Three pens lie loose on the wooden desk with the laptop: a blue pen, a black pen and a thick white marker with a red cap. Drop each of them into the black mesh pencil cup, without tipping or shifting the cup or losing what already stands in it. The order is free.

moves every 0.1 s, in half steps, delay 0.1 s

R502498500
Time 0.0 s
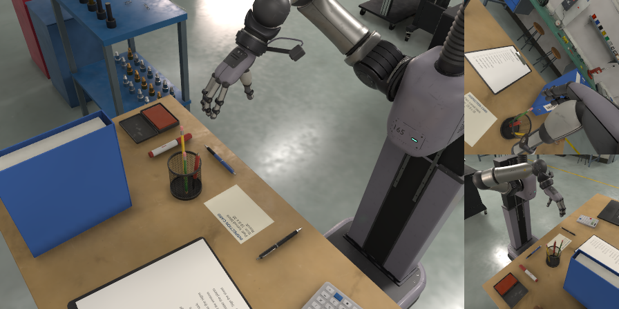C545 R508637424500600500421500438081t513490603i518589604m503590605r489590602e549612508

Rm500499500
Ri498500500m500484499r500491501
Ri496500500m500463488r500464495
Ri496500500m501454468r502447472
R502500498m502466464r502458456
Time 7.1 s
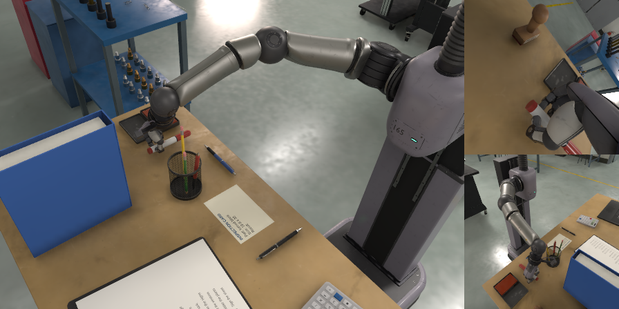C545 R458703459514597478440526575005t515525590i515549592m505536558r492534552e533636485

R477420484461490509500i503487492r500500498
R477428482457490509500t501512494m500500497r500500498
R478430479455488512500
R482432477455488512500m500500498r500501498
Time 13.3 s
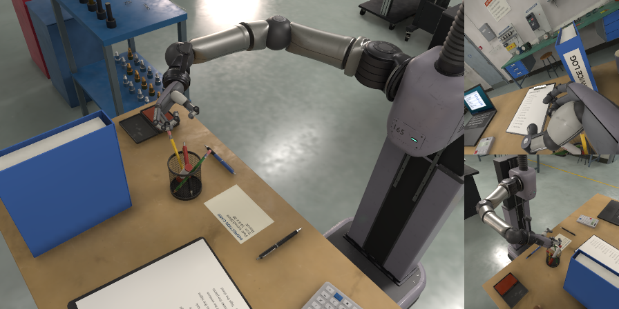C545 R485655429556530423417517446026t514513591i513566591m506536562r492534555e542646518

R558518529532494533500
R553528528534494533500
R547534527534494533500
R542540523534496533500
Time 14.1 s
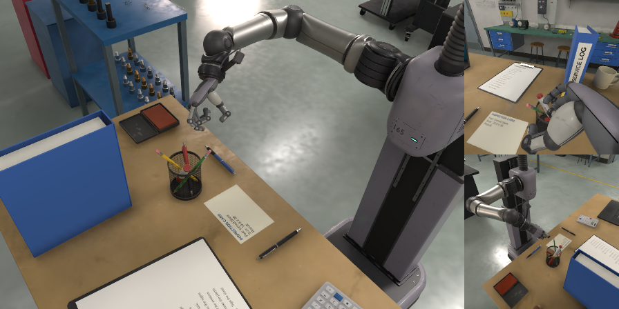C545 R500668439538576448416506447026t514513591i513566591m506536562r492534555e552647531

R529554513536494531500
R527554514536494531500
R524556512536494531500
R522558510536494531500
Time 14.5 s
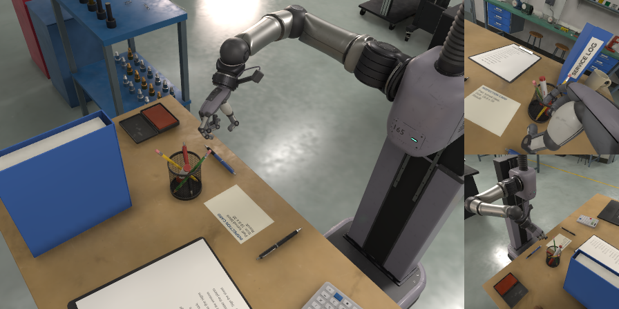C545 R505678442524591467417502444026t514513591i513566591m506536562r492534555e554648533

R520560509537494528500
R517558507537494528500
R517558505535492529500
R515560504535492529500
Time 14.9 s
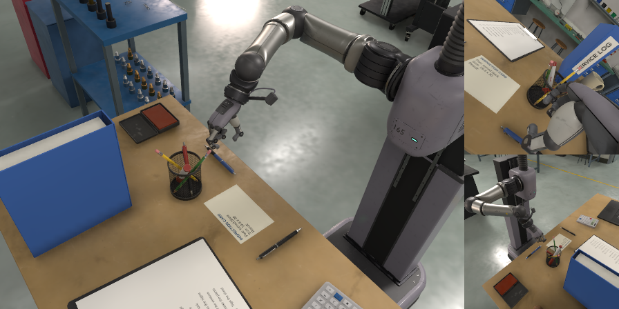C545 R507689445508599489419500442026t514513591i513566591m506536562r492534555e553649532

R512560502535492527500
R510556500530494523500
R508550501521494517500
R504536499512496510500
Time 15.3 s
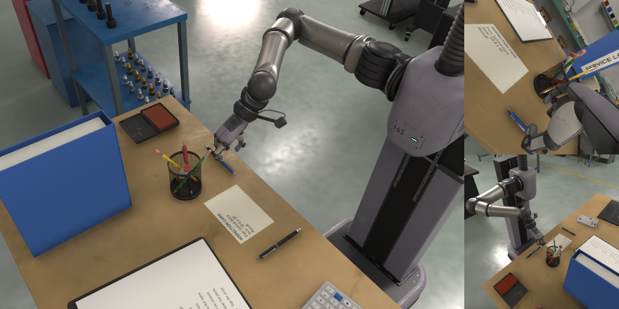C545 R509699446493599508421500438026t514513591i513566591m506536562r492534555e551649529

R502522500
hold
hold
hold
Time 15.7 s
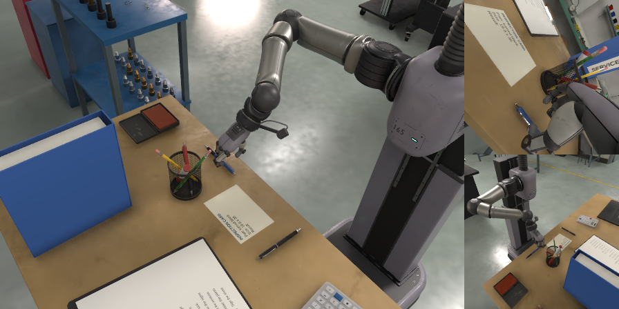C545 R509703446490599512422500437026t514513591i513566591m506536562r492534555e550649528

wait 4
R502500498
hold
hold
hold
R500514500500502500500t500504500i501496500
R500528498t500505500i501495500
R502540498i500495500
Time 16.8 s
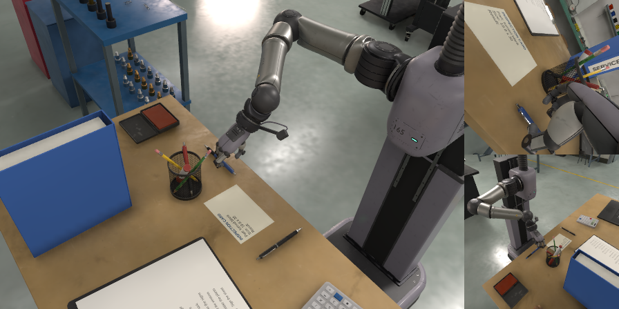C545 R509705446491599511422500438022t514516591i514563592m506536562r492534555e550649528

R502540498500502500500i500495500
R502534498i500495500
R502522500t500501500i500495500
R502512500t501503500i501495500
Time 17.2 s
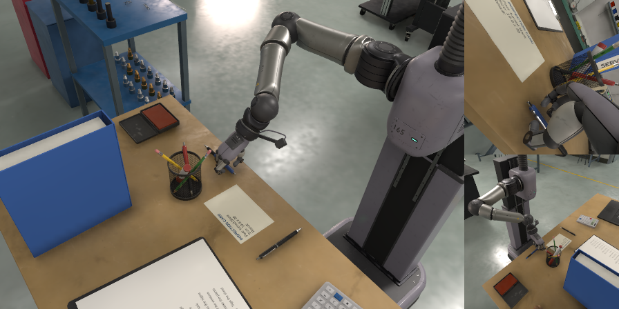C545 R509711446491599512421500438016t514518591i514557592m506536562r492534555e549650527

Rt501504500i501495500
Rt501504499i501495500
Rt500504500i500496501
Rt500503500i500496501
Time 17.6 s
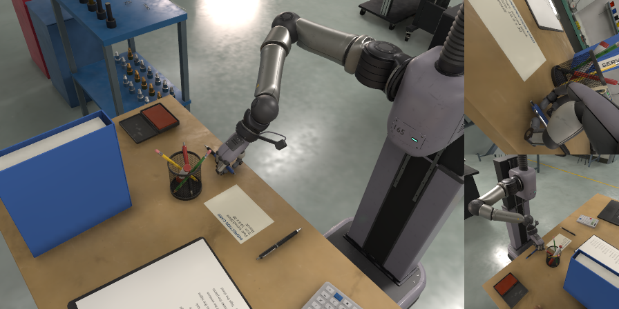C545 R509712446490599511421499438008t514523590i515551591m506536562r492534555e549650527

Rt500503500i500496501
Rt500503500i500496501
Rt500504500i500496501
Rt500501499i500499499
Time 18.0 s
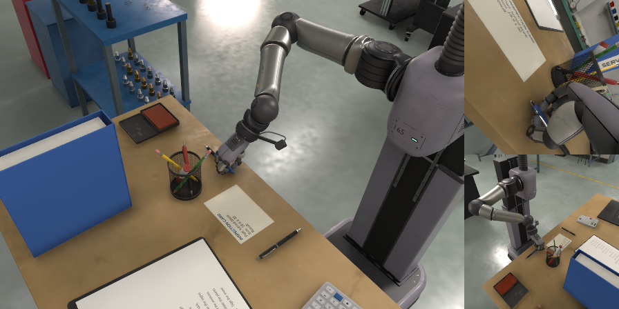C545 R509712446490599511421499438004t514526591i515547592m506536562r492534555e549650527

R502500500t501504497i501496497m500500498r500500499
R502484500t501508496i501493496m500500497r500500497
R502462500500500498500i501493496
R498436500491502493500i501493497m500500497r500500498
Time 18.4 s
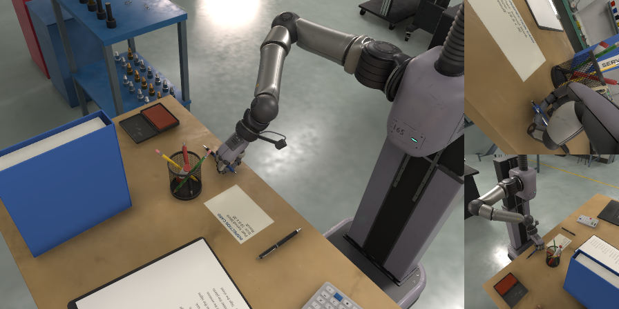C545 R509709446491599511421500438000t515528589i516546590m506536560r492534553e549650527

R496424503480504487500t501503499i501496499r500500498
R495422505471506483500t500502500i500497500m500500497r500500498
R493428505464508478500r500500498
R490432504461508476500m500500497r500500498
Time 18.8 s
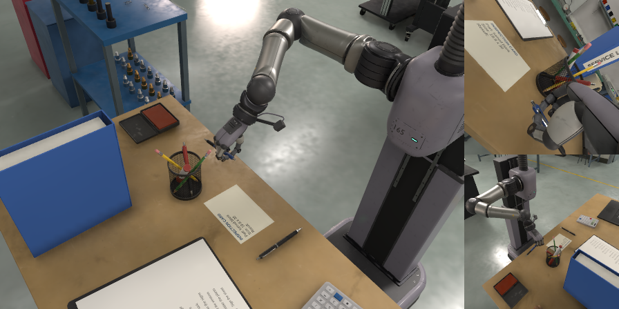C545 R508697446500600497419498441001t515527590i516546592m506536556r492534550e553649532

R488434504460508476500t501505499i501495498r500501498
R488434502460508476500
R488434502460508476500i501495497m500501499r500501499
R486436500461508474500
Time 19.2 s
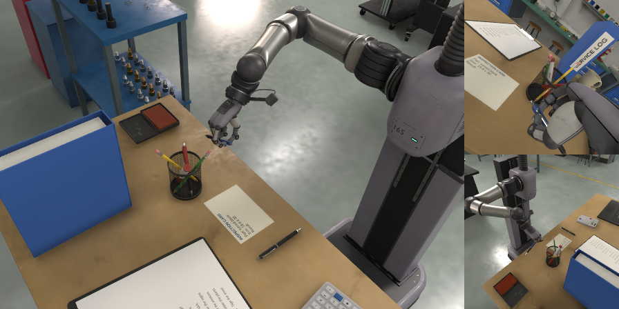C545 R506686446514595472416496446001t515528590i516546592m506537554r492535548e558650536

R486436500461508474500
R483436497459508474500
R483434495460508476500
R483434493459508474500
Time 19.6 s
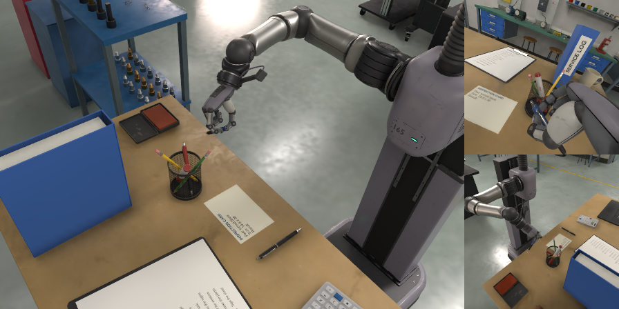C545 R504674445525583450413497451001t515528590i516546592m506537554r492535548e559650537

R480434491461508474500
R478434488461508474500
R475434484461508474500
R472434478461508474500
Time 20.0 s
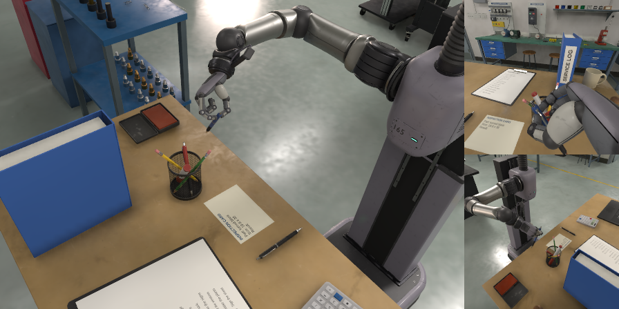C545 R500662443534564431411499455001t515528590i516546592m506537554r492535548e558650536

R471434472461508474500
R466434465461508474500
R462436456461508474500i501494497r500501499
R456444445463508474500t500506498i501493496m500500499
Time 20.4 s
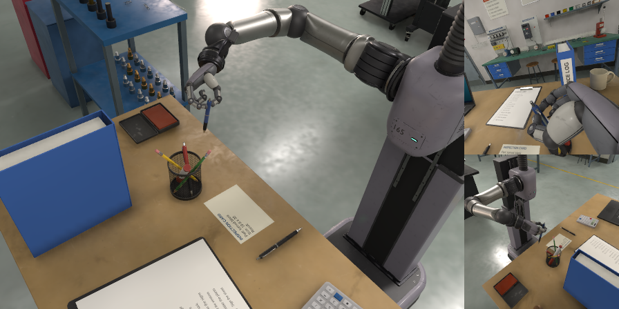C545 R494650437539540417409503459001t515528590i516546592m506537554r491536548e553647532

R455454435465506475500t500505498i501494497
R459474436474506480500i501495497e459490452
R469490446484504487500
R482500466
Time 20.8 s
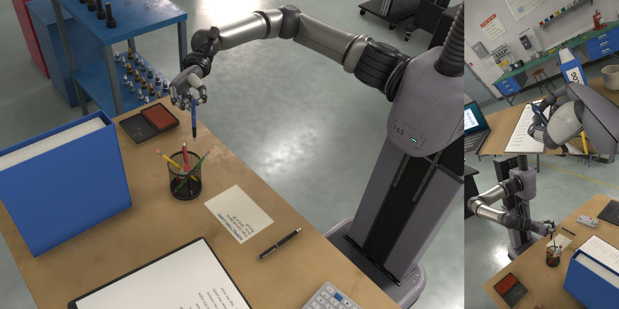C545 R487644427540521411408508461001t514528590i516545592m506537553r491536547e547645524

hold
R499500494498502500500
Rm500500501
R504498497
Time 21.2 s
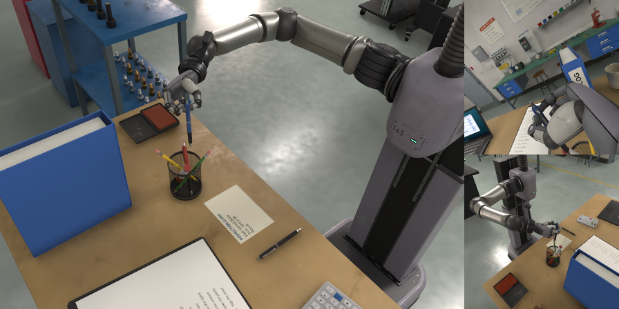C545 R485644425539519410408508462001t514528590i516545592m506537553r491536547e545645523

hold
R504506501502500500500
R505524503504500499500
R507548505506500497500
R507574505
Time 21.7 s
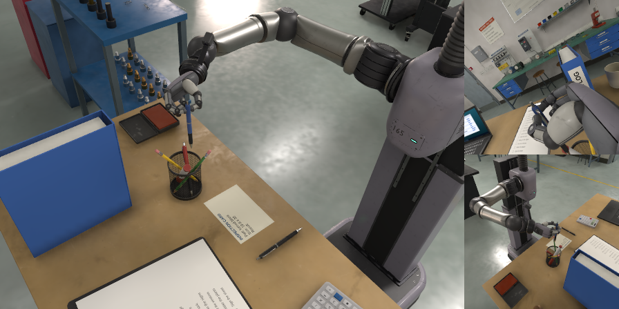C545 R486647425539520410408509462001t514528590i516545592m506537554r491536547e546646523

R507590505504500499500
R507598505
R505590503t501504499
R505572503
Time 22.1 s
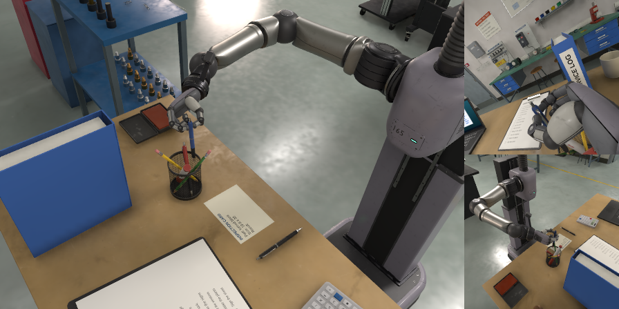C545 R487662426540521411408511462001t514528590i516545592m506537554r491536547e546649524

R502546502
R504522499
hold
hold
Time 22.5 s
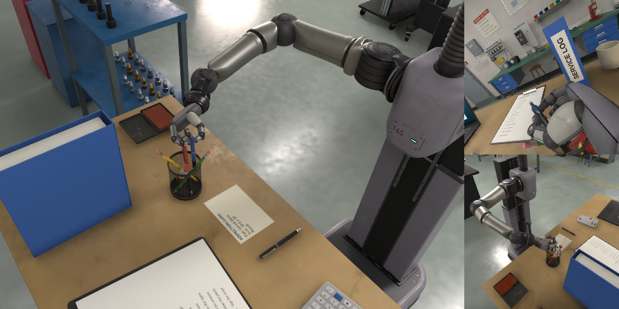C545 R487670427539521411408511462002t514527591i516545592m506537554r491536547e546650524

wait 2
R502500500t501502499i501497498
R502502500t499500500i500499500
Rt500499500i500502500
Rt500497500i499503500
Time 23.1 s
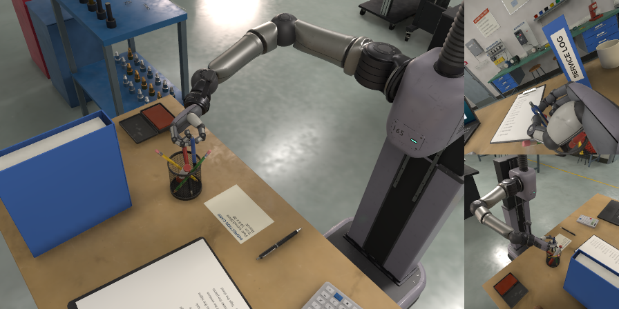C545 R487671427540522411408511462003t514526591i516546592m506537554r491536547e546650524

Rt500496500i499504500
R502496498t500493500i499510499m500500502r500499502
R502484498t499488500i498517499m500500505r500498505
R500470498t499490501r500498506
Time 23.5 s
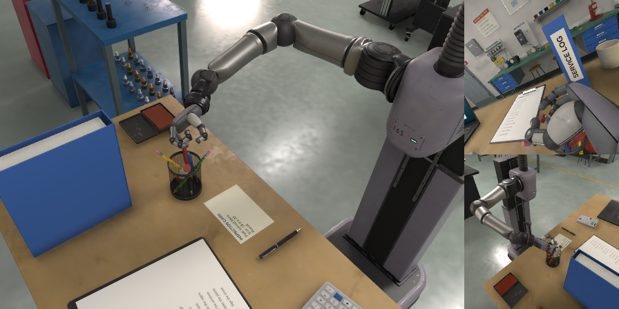C545 R487670427539522411408511462017t514518591i514557591m506537556r492535549e546650524

R499458496504498499500t499494500m499500505
R499454494508498499500m499499504r500500503
R500458490512498498500t500500499r500500502
R500466488518500497500
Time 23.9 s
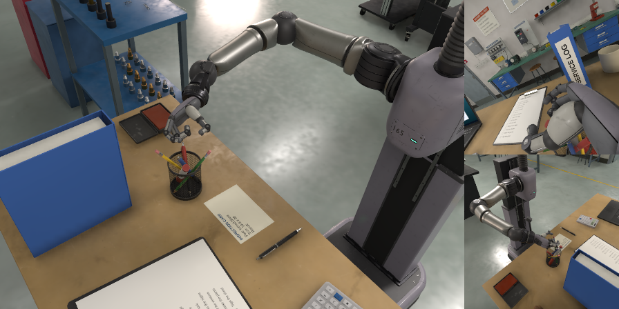C545 R487663426541524412409513461026t513512591i513566591m505536561r492534554e546648523

R499470484522500496500
R499472482526500496500r500500501
R498474474528500497500e483478472
R499476468532502499500
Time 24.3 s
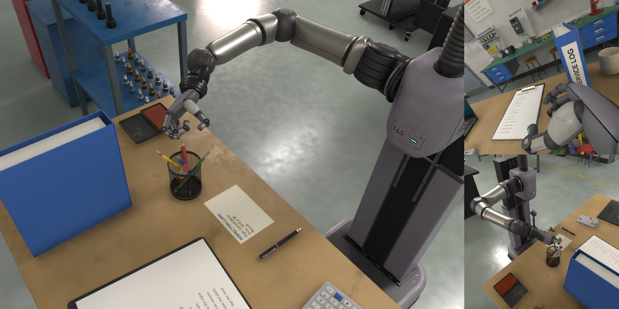C545 R486659423542536416409520463026t513513591i513566591m505536562r492534555e544644520

R503480457536502498500
R506484450540504499500
R511492445545506501500
R517500442545510503500
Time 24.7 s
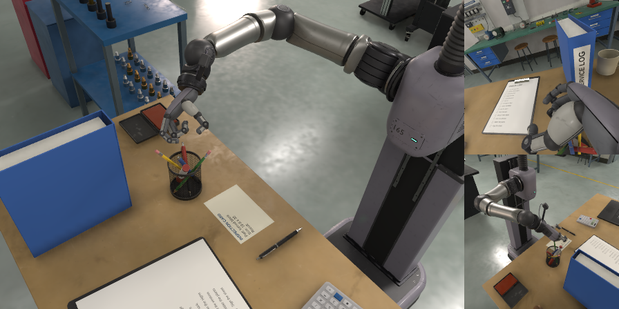C545 R487657415541553426409529471026t513513590i513566591m505536562r492534556e540637511

R523508441545512505500
R527512443545514505500e489454433
R531518446543516505500
R534522448543518505500
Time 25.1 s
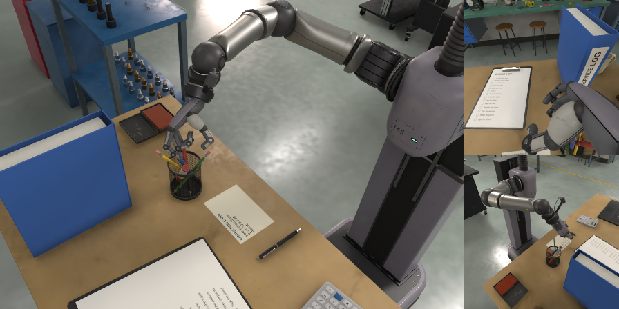C545 R490660406535572440407533486026t513513590i513566591m505536562r492534556e537628500

R538528451542520507500
R541530453542522507500
R545532454540524507500
R547534456540526507500
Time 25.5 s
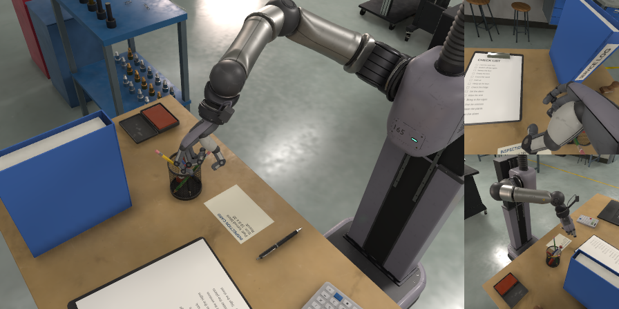C545 R496666398525586456405531506026t513513590i513566591m505536562r492534556e538621486

R550536459537528506500
R550540461537528506500e518484404
R553542463536530506500e520492401
R553544465535532504500e523502399
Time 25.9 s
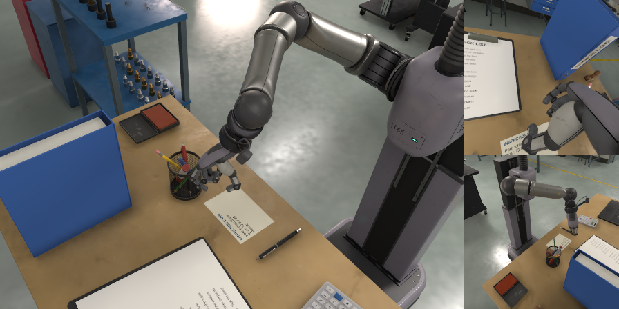C545 R504673392516595473407524528026t513513590i513566591m505536562r492534556e541617470

R555544466533534505500
R557548468531534503500
R558550470531534503500
R558552472529536503500
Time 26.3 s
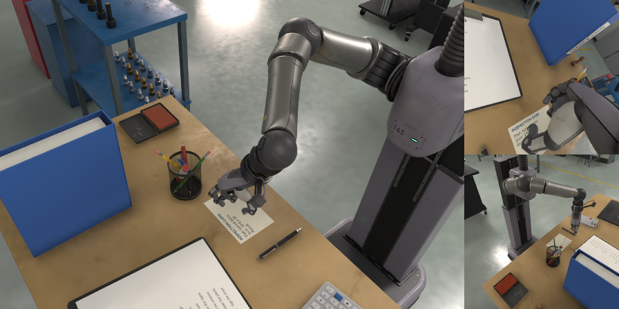C545 R513681387511599490415515551026t513513590i513566591m505536562r492534556e546619452

R558554474529538501500
R561558476526538500500
R563566479524536498500
R562574481522534498500
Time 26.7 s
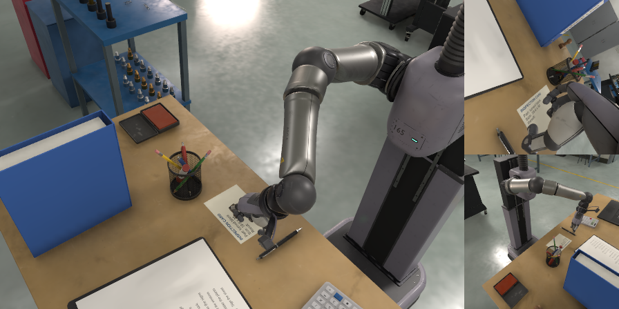C545 R523692383510599504429505570026t513513590i513566591m505536562r492534556e553628436

R548570486516524499500e530570450
R533560492508514499500
R518536497504506499500
hold
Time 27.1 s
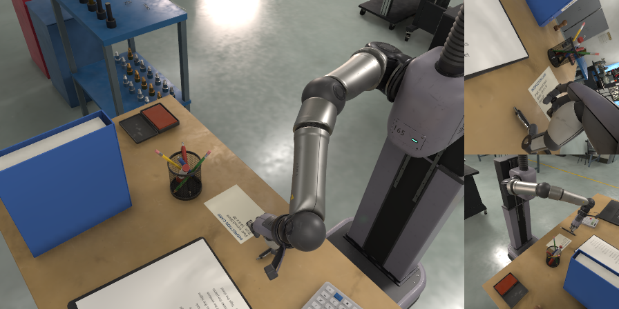C545 R530703381512599510437500578026t513513590i513566591m505536562r492534556e557637429

hold
hold
R500514502498502500500t500504500i500496500
R500530502t501505500i501495500
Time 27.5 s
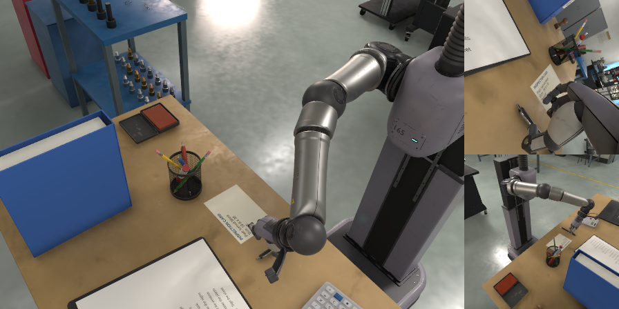C545 R530704381512599510437500578024t513514590i513565591m505536562r492534556e557638429

R500540502
R502542502t500502500i500495500
R502534502t500501500i500496500
R502522502t500502500i500496501
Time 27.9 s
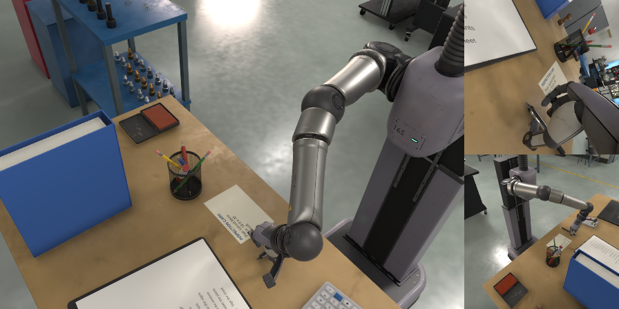C545 R530711381512599509438500578017t514518591i514558591m505536562r492534556e557642428

R502510500t500503500i500496501
Rt501504500i501495500
R502504500t501504500i501495500
Rt501504500i501495500
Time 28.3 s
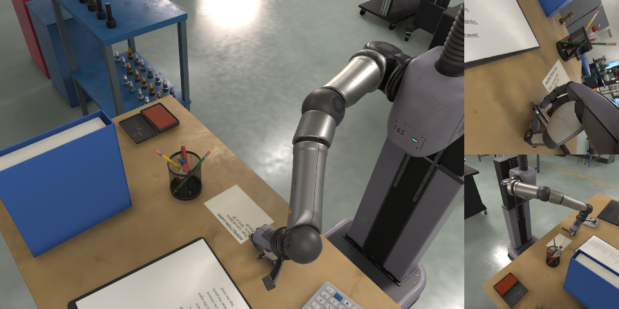C545 R530712381512599509438500578011t514522591i515553591m505536562r492534556e557643428

Rt500503500i500496501
Rt500503500i500496501
Rt500503500i500496501
Rt500503500i500496501
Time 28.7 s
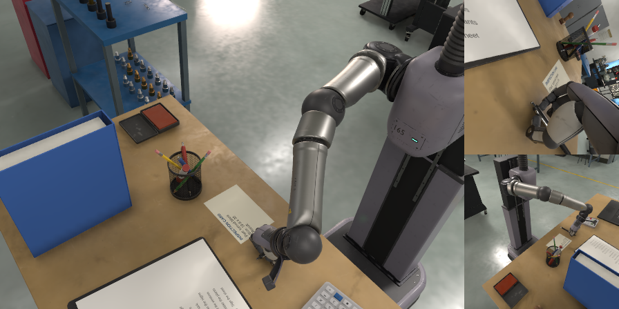C545 R529712382512599509438500578004t515526591i515549591m505536562r492534556e557643428

Rt500499500i500500501
R504500499t500502498i500498498r500500499
R502484500t501506497i501494497m500500498r500500497
R496460499t501509496i502492496m501500497
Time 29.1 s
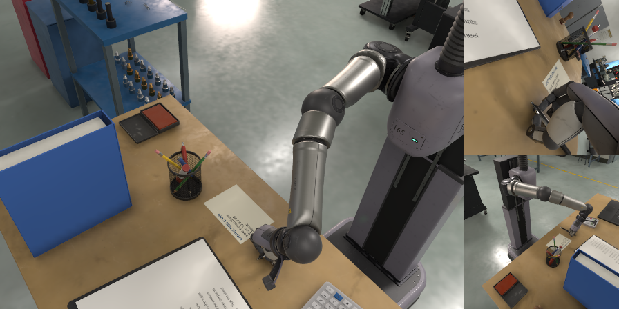C545 R530711381512599509438500578002t515527589i516547590m505536561r492534554e557642428

R473434496492492501500r500500498
R452420492482484503500t501505499i501495498m500500497r500500498e475448533
R440422492472476503500t500502500i499497499r500500498
R436430495468470503500m500500497r500500498
